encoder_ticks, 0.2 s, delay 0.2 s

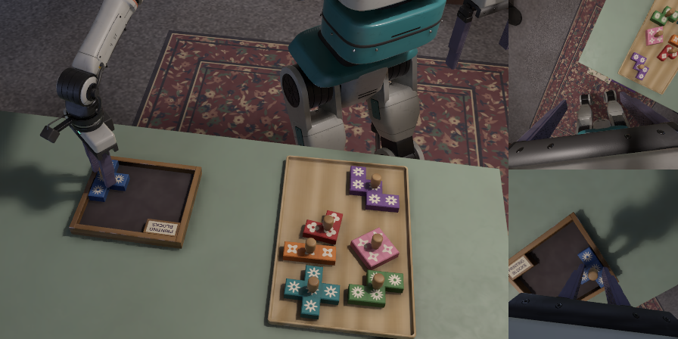R joints 59 114 -93 70 -66 66 -154, 117 -757 50, 0 0 -100, -97 -23 0, 44. L joints 114 16 -83 103 116 -98 90, 345 14 282, 0 0 -100, 0 -100 0, 128. Torso joints 342. Base. Camera 1021 -834 1098, -57 28 -77, 44 90 0
2723,3351,990,2840,1298,2803,301,44,3343,2235,1107,3219,3363,935,3070,128,342,0,0,2048

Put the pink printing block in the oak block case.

2713,3365,1023,2847,1292,2828,304,44,3343,2235,1107,3220,3363,935,3070,128,342,0,0,2048
